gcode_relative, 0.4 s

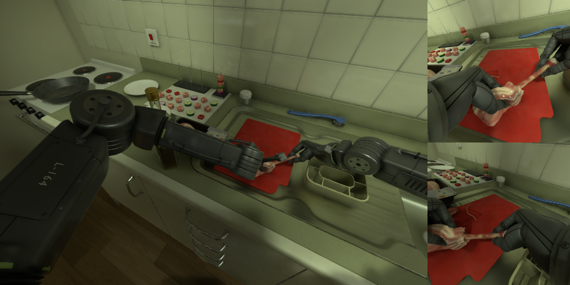R 509 -251 54, 5 55 -84, 100 -8 0, 0, tips 13 35 102, 21 40 105, 4 40 103, -9 36 47, -18 35 43. L 496 -153 38, 5 -47 -88, -99 -11 0, 7, tips 12 -22 104, 19 -43 106, 2 -40 105, -11 -39 102, -25 -40 91. Base. Head 1 44. Camera 136 -1 491, 72 1 -70, 2 -100 0

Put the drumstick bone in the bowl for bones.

T1 G91 G1 X1.4 Y-9.2 Z2.5
T1 M100 (thumb) 2.2 13.1 -9.9
T1 M100 (index) -3.5 -8.4 -5.7
T1 M100 (middle) -0.9 -7.5 -5.2
T2 G91 G1 X0.0 Y0.0 Z0.0 A0.0 B0.0 C0.0 S0.3
